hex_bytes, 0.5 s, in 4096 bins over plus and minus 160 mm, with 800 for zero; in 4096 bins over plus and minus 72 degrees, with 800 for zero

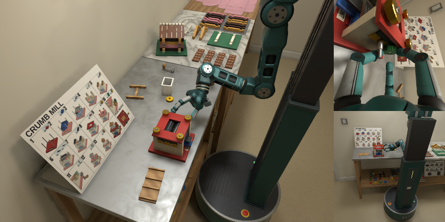R 35 757 769, -78 33 -53, -62 -56 55, 35, tips 0 -25 153, 24 14 153, -21 12 153. Base. Camera 1700, 0 69 72, 100 0 0

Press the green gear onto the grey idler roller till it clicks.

800800800800800800FFF8008BE7A86F677377E8DB78277A8008007FF
